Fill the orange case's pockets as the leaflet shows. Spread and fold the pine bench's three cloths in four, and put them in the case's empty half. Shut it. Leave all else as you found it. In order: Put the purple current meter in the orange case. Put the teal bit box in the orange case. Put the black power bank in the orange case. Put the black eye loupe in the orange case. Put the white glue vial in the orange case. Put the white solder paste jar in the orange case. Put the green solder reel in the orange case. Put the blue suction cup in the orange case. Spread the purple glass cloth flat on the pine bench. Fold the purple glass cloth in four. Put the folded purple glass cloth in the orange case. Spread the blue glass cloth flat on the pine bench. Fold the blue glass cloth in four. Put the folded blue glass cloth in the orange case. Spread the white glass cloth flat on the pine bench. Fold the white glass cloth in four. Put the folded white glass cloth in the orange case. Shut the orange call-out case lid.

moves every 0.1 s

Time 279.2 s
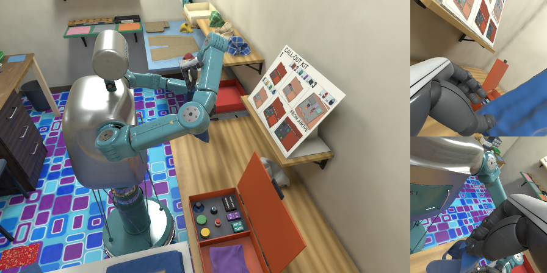C542 R484636486495600493423500564000t513539625i521545624m504548626e490629422 L498692517466509406406501534030t515475624i521430625m504431625e422690592

L507503522500498500500t500504500i500496500m500496500
L508503523500498500500t500502500i500499500m500499500
L508503521500498500500t501503500i500497500m500497500e499501497
L507502518500498500500i500499500
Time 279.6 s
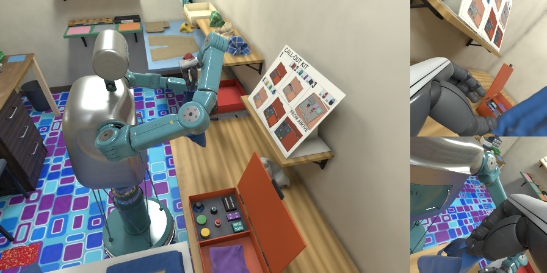C542 R484636486495600493423500564000t513539625i521545624m504548626e490629422 L501693526469509405405501531036t515479624i521428625m504428625e422690592

L504502513i500498500m500498500
L503502509500499501500t500501500
hold
hold
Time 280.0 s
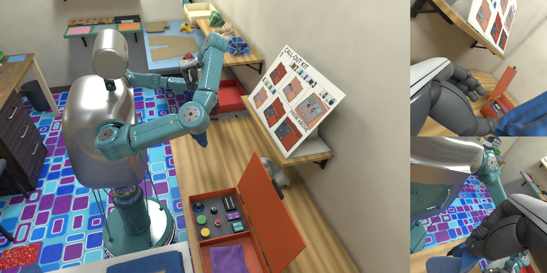C542 R484636486495600493423500564000t513539625i521545624m504548626e490629422 L502694530471509405404500530039t515480624i521426625m504426625e422690591

hold
hold
hold
hold
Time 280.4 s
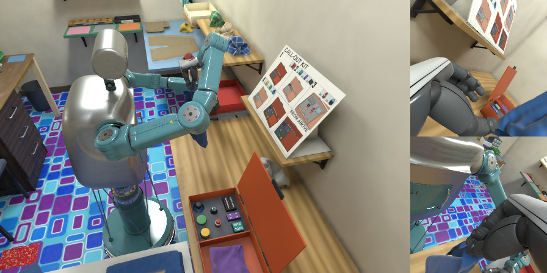C542 R484636486495600493423500564000t513539625i521545624m504548626e490629422 L502694530471509405404500530040t515480624i521426625m504426625e422690591

hold
hold
hold
hold
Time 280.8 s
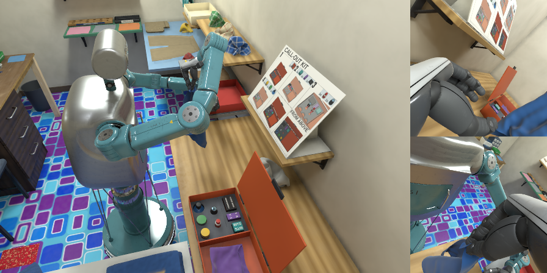C542 R484636486495600493423500564000t513539625i521545624m504548626e490629422 L502694530471509405404500530040t515480624i521426625m504426625e422690591

hold
hold
hold
hold
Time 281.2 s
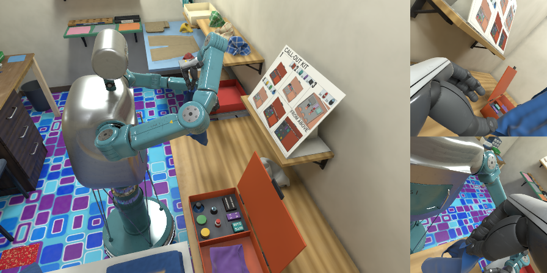C542 R484636486495600493423500564000t513539625i521545624m504548626e490629422 L502694530471509405404500530040t515480624i521426625m504426625e422690591

hold
hold
hold
hold
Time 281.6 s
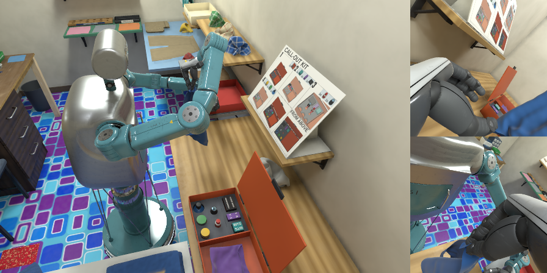C542 R484636486495600493423500564000t513539625i521545624m504548626e490629422 L502694530471509405404500530040t515480624i521426625m504426625e422690591

hold
hold
hold
hold
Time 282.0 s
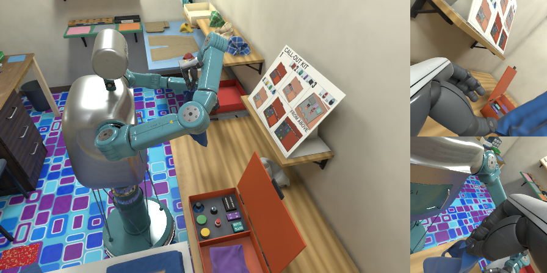C542 R484636486495600493423500564000t513539625i521545624m504548626e490629422 L502694530471509405404500530040t515480624i521426625m504426625e422690591

hold
hold
hold
hold
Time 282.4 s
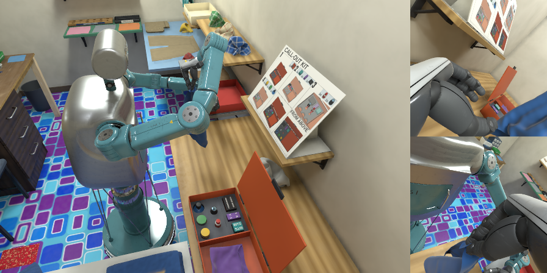C542 R484636486495600493423500564000t513539625i521545624m504548626e490629422 L502694530471509405404500530040t515480624i521426625m504426625e422690591

hold
hold
hold
hold
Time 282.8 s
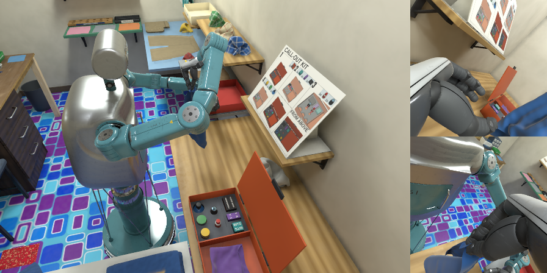C542 R484636486495600493423500564000t513539625i521545624m504548626e490629422 L502694530471509405404500530040t515480624i521426625m504426625e422690591

hold
hold
hold
hold
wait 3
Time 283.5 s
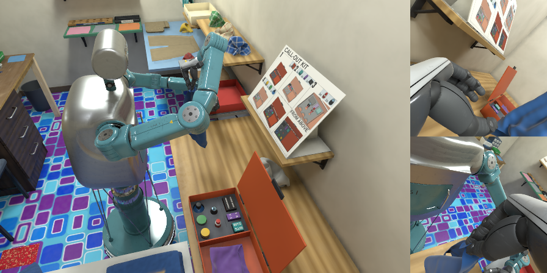C542 R484636486495600493423500564000t513539625i521545624m504548626e490629422 L502694530471509405404500530040t515480624i521426625m504426625e422690591

hold
hold
hold
hold
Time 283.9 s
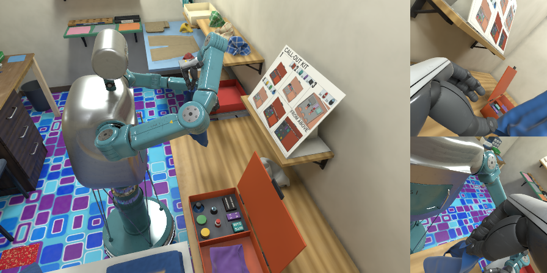C542 R484636486495600493423500564000t513539625i521545624m504548626e490629422 L502694530471509405404500530040t515480624i521426625m504426625e422690591

hold
hold
hold
hold
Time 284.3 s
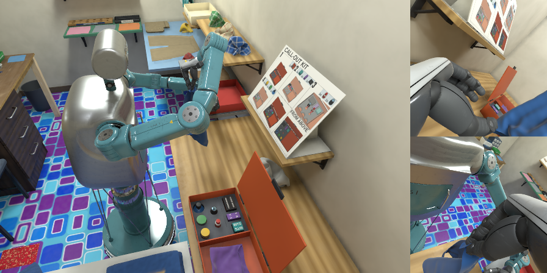C542 R484636486495600493423500564000t513539625i521545624m504548626e490629422 L502694530471509405404500530040t515480624i521426625m504426625e422690591

hold
hold
hold
hold
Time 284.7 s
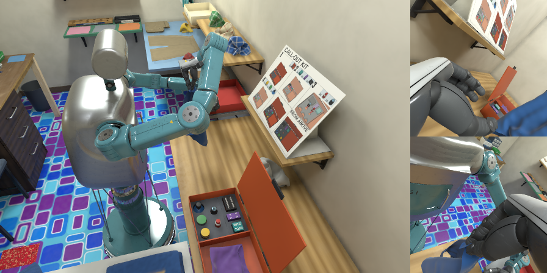C542 R484636486495600493423500564000t513539625i521545624m504548626e490629422 L502694530471509405404500530040t515480624i521426625m504426625e422690591

hold
hold
hold
hold
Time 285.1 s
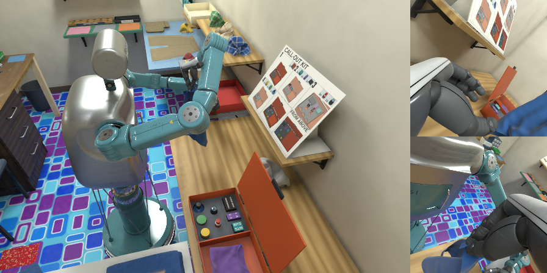C542 R484636486495600493423500564000t513539625i521545624m504548626e490629422 L502694530471509405404500530040t515480624i521426625m504426625e422690591

hold
hold
hold
hold
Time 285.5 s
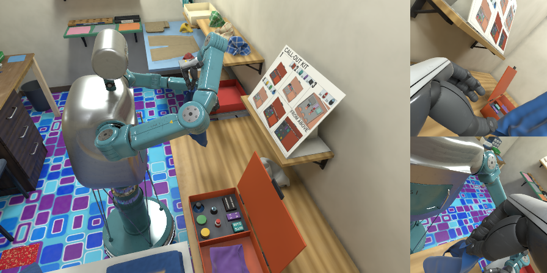C542 R484636486495600493423500564000t513539625i521545624m504548626e490629422 L502694530471509405404500530040t515480624i521426625m504426625e422690591

hold
hold
hold
hold
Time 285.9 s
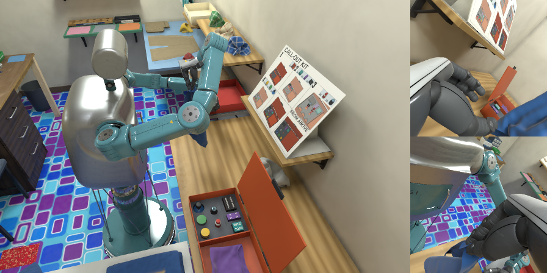C542 R484636486495600493423500564000t513539625i521545624m504548626e490629422 L502694530471509405404500530040t515480624i521426625m504426625e422690591

hold
hold
hold
hold
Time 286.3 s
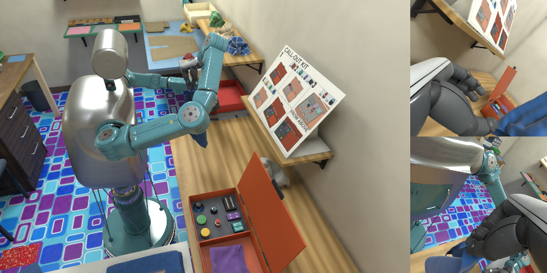C542 R484636486495600493423500564000t513539625i521545624m504548626e490629422 L502694530471509405404500530040t515480624i521426625m504426625e422690591

hold
hold
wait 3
R500500500500502501500
R501500500500504501500
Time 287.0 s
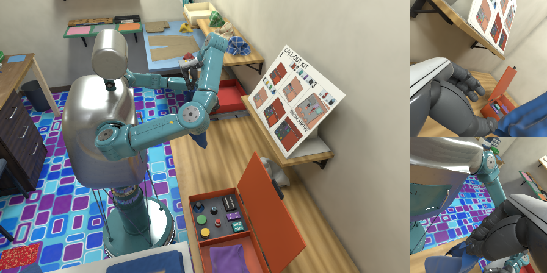C542 R484636486494600493424500565000t513539625i521545624m504548626e490629422 L502694530471509405404500530040t515480624i521426625m504426625e422690591

R501500500500507501500
R501500501500509501500
R501500501500511502500
R501500500500512502500
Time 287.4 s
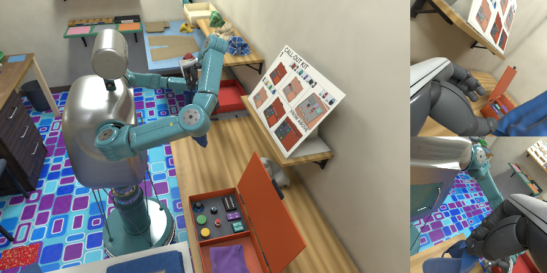C542 R484636487491599494434498575000t513539625i521546624m504548626e491629419 L502694530471509405404500530040t515480624i521426625m504426625e422690591

R501499500500514502500
R502499501500515502500
R502499501500514503500
R501500501500514503500
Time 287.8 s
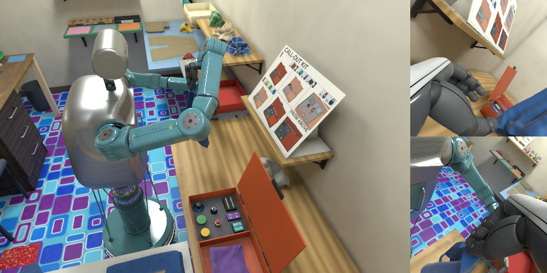C542 R484636487487599496450497587000t513539625i521546624m504548626e491630414 L502694530471509405404500530040t515480624i521426625m504426625e422690591

R501500500500514502500
R501500500501514502500
R501499501501514502500
R502500501500514502500
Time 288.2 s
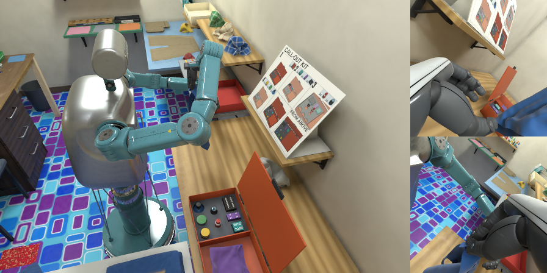C542 R485636488484599500469495595000t514539625i521546624m504547626e491630409 L502694530471509405404500530040t515480624i521426625m504426625e422690591

R502500501500514502500e497496486
R501500500500514502500
R501499500500515502500
R501499500500515502500
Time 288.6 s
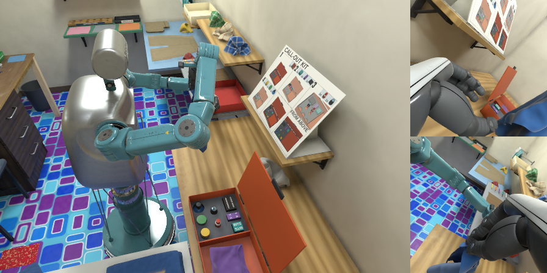C542 R485635488481598503489495599000t514539625i521546624m504547626e489628404 L502694530471509405404500530040t515480624i521426625m504426625e422690591

R501500500500514503500
R501500501500514503500
R502499501500514502500
R501499500500514502500
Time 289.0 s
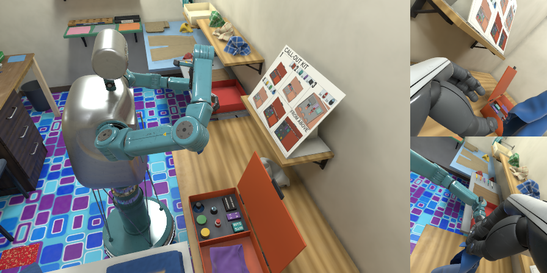C542 R486635488479597507510495599000t514539625i521546624m504547626e488627400 L502694530471509405404500530040t515480624i521426625m504426625e422690591

R501500500500514502500
R501500500500514502500
R501500501500514502500
R501499501500514502500e494491492
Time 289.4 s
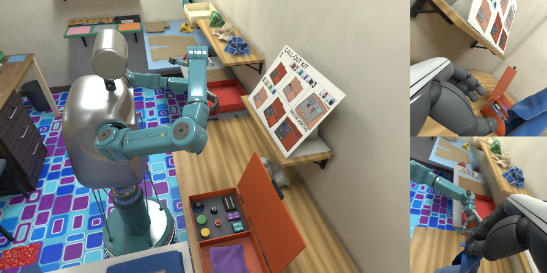C542 R486635489478597512530496595000t514539625i521546624m504547625e487625397 L502694530471509405404500530040t515480624i521426625m504426625e422690591

R501499500500515502500
R501500500500515502500
R501500501500514502500
R501500501500514502500
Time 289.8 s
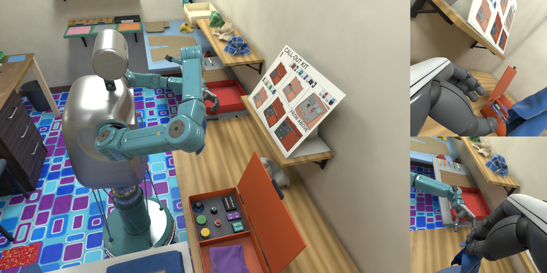C542 R486635489477596516549497587000t514539625i521546624m504547625e484622394 L502694530471509405404500530040t515480624i521426625m504426625e422690591

R501500500500514502500
R500499500500513502500
R501499500500513502500
R501500501500511502500
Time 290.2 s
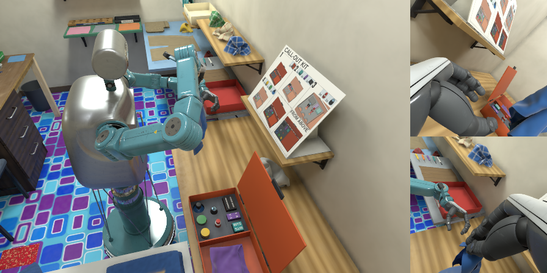C542 R487635489478595521565498576000t514539625i521546624m504547625e483619393 L502694530471509405404500530040t515480624i521426625m504426625e422690591

R501500501500509501500
R500500500500507501500
R500500500500506501500
R500500500500505501500
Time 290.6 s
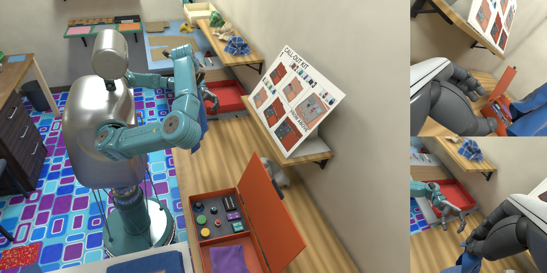C542 R487635489479595523572499569000t514539625i521546624m504547625e482617393 L502694530471509405404500530040t515480624i521426625m504426625e422690591

hold
hold
hold
hold
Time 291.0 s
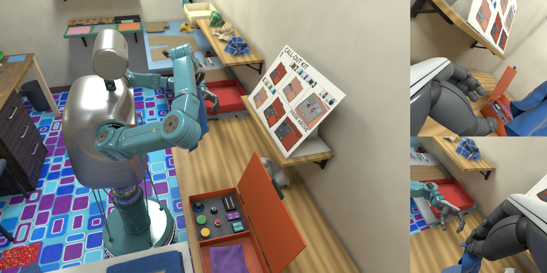C542 R487635490479595523573500568000t514539625i521546624m504547625e482617393 L502694530471509405404500530040t515480624i521426625m504426625e422690591

hold
hold
hold
hold
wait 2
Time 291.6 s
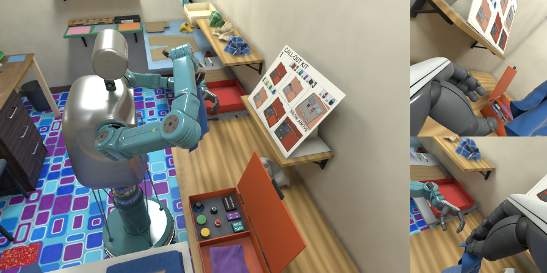C542 R487635490479595523573500568000t514539625i521546624m504547625e482617393 L502694530471509405404500530040t515480624i521426625m504426625e422690591

hold
hold
hold
hold
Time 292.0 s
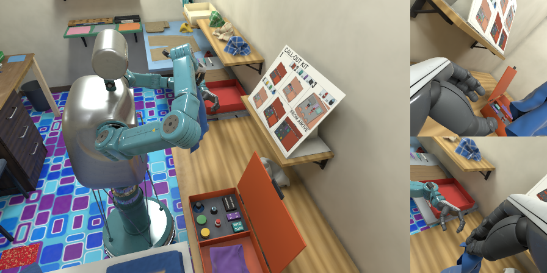C542 R487635490479595523573500568000t514539625i521546624m504547625e482617393 L502694530471509405404500530040t515480624i521426625m504426625e422690591

hold
hold
hold
hold
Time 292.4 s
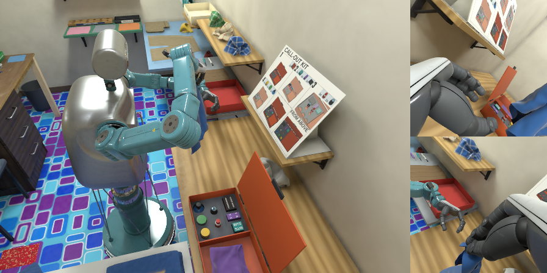C542 R487635490479595523573500568000t514539625i521546624m504547625e482617393 L502694530471509405404500530040t515480624i521426625m504426625e422690591

hold
hold
hold
hold
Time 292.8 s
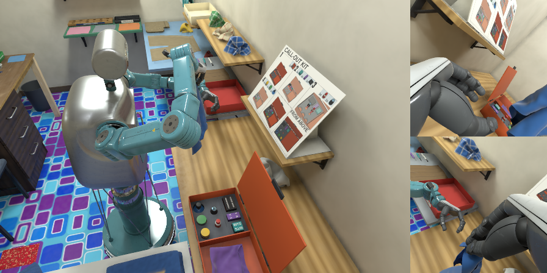C542 R487635490479595523573500568000t514539625i521546624m504547625e482617393 L502694530471509405404500530040t515480624i521426625m504426625e422690591

hold
hold
hold
R500500500500501500500 L500499501
R500500500500502500500 L500498501500499500500
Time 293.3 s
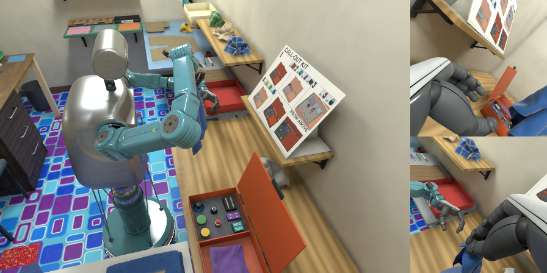C542 R487635490479595523573500568000t514539625i521546624m504547625e481617393 L502693530471509405404500529040t515480624i521426625m504426625e422690591

R501500500500504500500 L500497500500498500500
R502500500500506500500e496493499 L499496500500496500500
R502500500500507500500 L499493500500495499500
R502500499500509500500 L499492501500494499500e489500505
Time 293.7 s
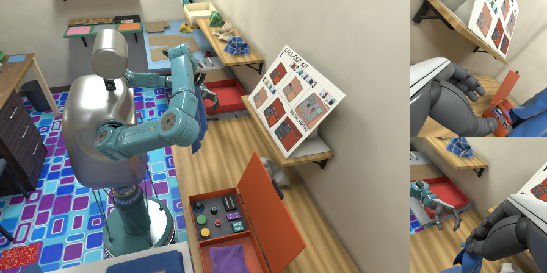C542 R488635490481595525579500561000t514539625i521546624m504547625e480615393 L502691530476509403403501524040t515480624i521426625m504426625e420689593

R503500500499510500500 L499492500500493500500e488502504
R504500500499511500500 L499491501500493501500e488501505
R503500500500512500500 L499490501500493500500e488498506
R503500500500512500500 L499490501500492500500e488496507
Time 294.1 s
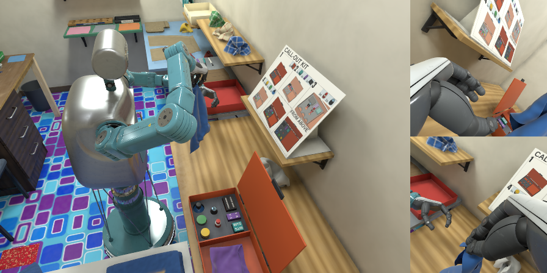C542 R489635490485595527588500548000t514539625i521546624m504547625e479612394 L502687531487509401401500514040t515480624i521426625m504426625e415689595

R503500500500512500500 L499490500500492500500
R503500500500511500500 L499490500500493500500
R503500500500511500500 L499490501500493500500
R504500500500512500500 L499490501500492500500
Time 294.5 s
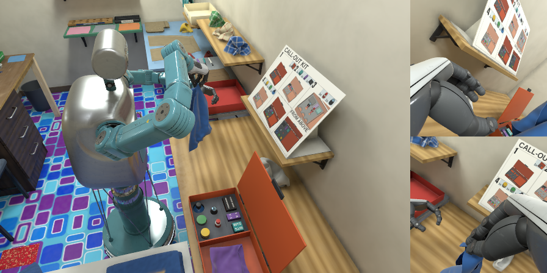C542 R491635490490595530594500533000t514539625i521546624m504547625e477609396 L503683531497509400400500503040t515480624i521426625m504426625e411686598

R504500500500512499500 L498490500500492500500
R503500500499512499500 L498490500500492500500
R503500500499511500500 L499490500500493500500
R503500500500511500500 L499490500500493500500
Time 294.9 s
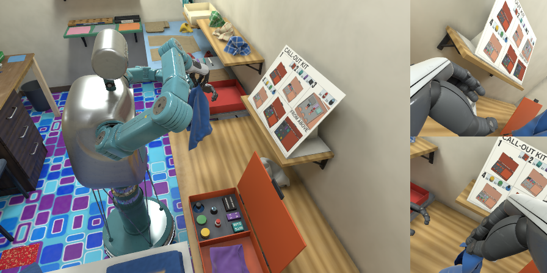C542 R493635490495595530599500517000t514539625i521546624m504547625e476606399 L502679531508509401400500492040t515480624i521426625m504426625e407682601

R503500500500511500500 L499491500500493500500
R503499500500511500500 L499491500500493499500
R503500501500509500500 L499492500500494499500
R502500501500508500500e495493506 L500493501500495500500
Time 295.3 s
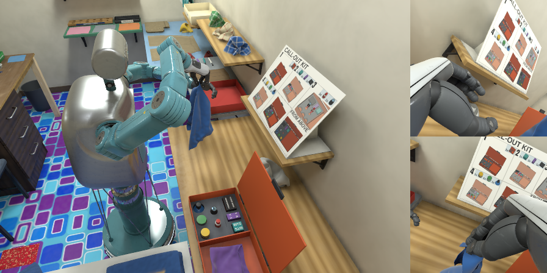C542 R494635490499595531600500503000t514539625i521546624m504547625e474603402 L502675531518509402402501482040t515480624i521426625m504426625e404677603

R502500500500506500500 L500495501500496500500
R501500500500505500500 L499496500500497500500
L499497500500498500500
R500500500500502500500
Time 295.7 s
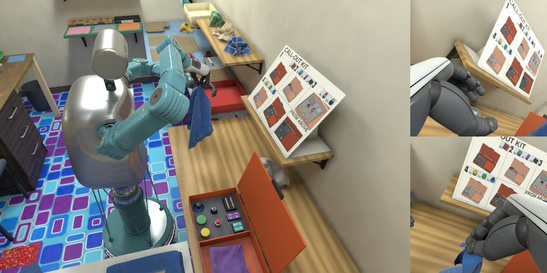C542 R494635490501595531600500497000t514539625i521546624m504547625e473601403 L502674531522509403402501478040t515480624i521426625m504426625e404673605

hold
hold
hold
hold
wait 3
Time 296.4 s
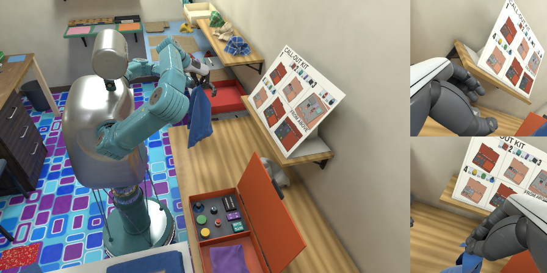C542 R494635490501595531600500496000t514539625i521546624m504547625e473601404 L502674531522509403402501478040t515480624i521426625m504426625e404673605

L501498495i500501500
L502497489500502500500t500498500i500502500m500502500
L504493479499504500500t500496500i500503500m500501500
R501500500 L506491472499506500500t500498500m500502500
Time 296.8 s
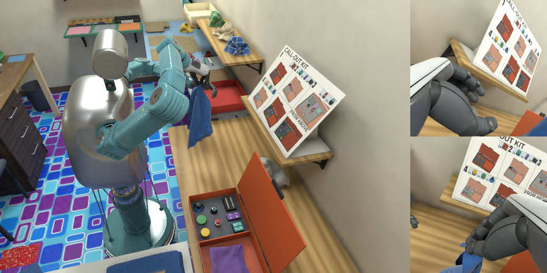C542 R494635490501595531600500496000t514539625i521546624m504547625e473601404 L503672527519509402402500481037t515479624i521427625m504427625e407672604

L507489467499507500500t500498500i500502500
L507490465500507501500t500492499i500506499m500504499
L507489465500507501500t500497500i500503500m500504500
L507489465499507500500t500495499i500504499m500502499
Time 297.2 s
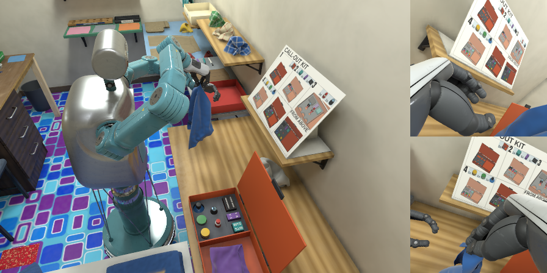C542 R495635490501595531600500496000t514539625i521546624m504547625e473601404 L505668512509508401400500491027t516473624i521432625m504430625e420668601

L507490465499507500500t500501501i500500501m500501501
L506491466500507500500t500501500i500501500
L504493471500505500500t500495499i500504499m500502500
L502496475500503500500t500499500i500501500m500501500
